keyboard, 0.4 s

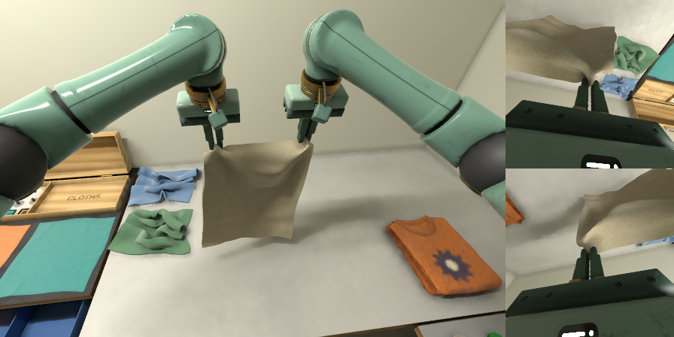R 116 294 461, -4 98 21, -99 -1 -11, 4. L -81 298 439, 0 98 20, -99 2 -10, 7. Base. Head -6 40. Camera 1472, 0 65 76, 100 0 0

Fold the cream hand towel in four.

R> a6 f21 w38 i2 e1 x3 L> a8 f21 w37 i2 j1
